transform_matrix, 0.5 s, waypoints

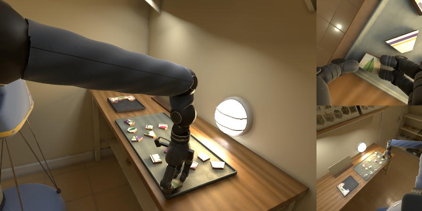R 728 -576 17, 0 -1 -100, 76 66 0, 38, tips 0 -32 159, 15 29 161, -15 29 160. Base. Camera 472 -1061 519, 32 87 -37, 95 -31 7
matrix: -0.655 0.755 0.002 0.728 0.755 0.655 -0.008 -0.576 -0.007 -0.004 -1.000 0.017; gripper: 0.038; thumb: 0.000 -0.032 0.159; index: 0.015 0.029 0.161; middle: -0.015 0.029 0.160
base: 0.000 0.000 0.000

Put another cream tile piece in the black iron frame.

matrix: -0.669 0.744 0.000 0.728 0.744 0.669 -0.007 -0.574 -0.005 -0.004 -1.000 0.033; gripper: 0.023; thumb: 0.000 -0.027 0.157; index: 0.015 0.025 0.159; middle: -0.015 0.025 0.159
